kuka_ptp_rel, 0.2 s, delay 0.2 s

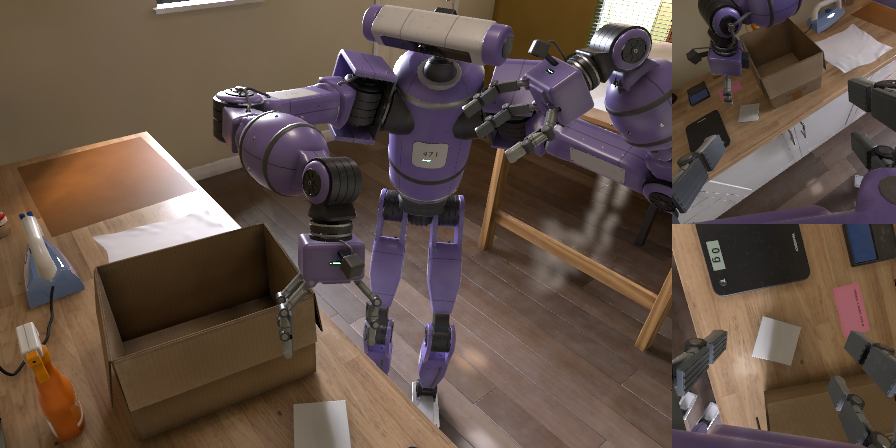R joints 113 62 -76 85 -96 74 30, 741 -144 199, 40 5 -92, 32 -94 9, 116. L joints 77 68 4 125 -70 86 8, 450 81 423, 28 -76 -59, -94 -35 0, 128. Torso joints 460. Camera 1269 -44 778, -82 -14 -56, -17 99 0

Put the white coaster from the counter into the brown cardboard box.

R: PTP_REL {A1 -3.06, A2 -3.55, A3 -0.77, A4 -6.01, A5 0.33, A6 -1.25, A7 -2.74}
L: PTP_REL {A1 0.07, A2 -0.04, A3 -0.11, A4 -0.03, A5 -0.05, A6 -0.01, A7 0.00}
